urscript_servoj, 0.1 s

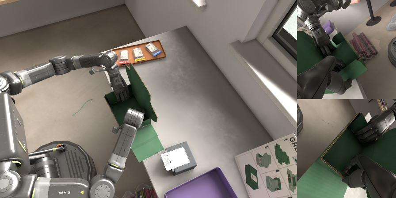R joints 83 24 -59 78 70 -82 -50, 630 -103 790, 29 -29 -91, 4 96 -29, 37, tips 19 44 123, 21 56 122, 3 136 116, -16 133 108, -28 100 105. L joints 76 27 -47 77 86 -88 -49, 580 114 789, -1 1 -100, -4 100 2, 26, tips 17 -34 122, 21 -76 126, 4 -75 124, -13 -80 121, -27 -85 109. Torso joints 147. Base. Camera 480 -507 1817, 21 45 -87, 92 -40 1
servoj([1.4481, 0.4212, -1.0249, 1.3614, 1.2254, -1.4282, -0.8734]) # right
rq_move(155) # right
set_thumb([0.019, 0.044, 0.123]) # right
set_index([0.021, 0.056, 0.122]) # right
set_middle([0.003, 0.136, 0.116]) # right
set_ring([-0.016, 0.133, 0.108]) # right
set_little([-0.028, 0.100, 0.105]) # right
servoj([1.3184, 0.4791, -0.8135, 1.3408, 1.5048, -1.5333, -0.8477]) # left
rq_move(185) # left
set_thumb([0.017, -0.034, 0.122]) # left
set_index([0.021, -0.076, 0.126]) # left
set_middle([0.004, -0.075, 0.124]) # left
set_ring([-0.013, -0.080, 0.121]) # left
set_little([-0.027, -0.085, 0.109]) # left
set_torso([0.147])
set_base([0.000, 0.000, 0.0000])

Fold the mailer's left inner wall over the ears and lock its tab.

servoj([1.4452, 0.4088, -1.0513, 1.3477, 1.2046, -1.4387, -0.8677]) # right
rq_move(195) # right
set_thumb([0.022, 0.065, 0.113]) # right
set_index([0.021, 0.045, 0.117]) # right
set_middle([0.005, 0.136, 0.116]) # right
set_ring([-0.015, 0.134, 0.108]) # right
servoj([1.3193, 0.4742, -0.8075, 1.3401, 1.5111, -1.5239, -0.8489]) # left
rq_move(243) # left
set_thumb([0.018, -0.060, 0.113]) # left
set_index([0.020, -0.066, 0.123]) # left
set_middle([0.004, -0.065, 0.123]) # left
set_ring([-0.013, -0.076, 0.121]) # left
set_little([-0.027, -0.083, 0.109]) # left
set_base([0.000, 0.000, -0.0005])
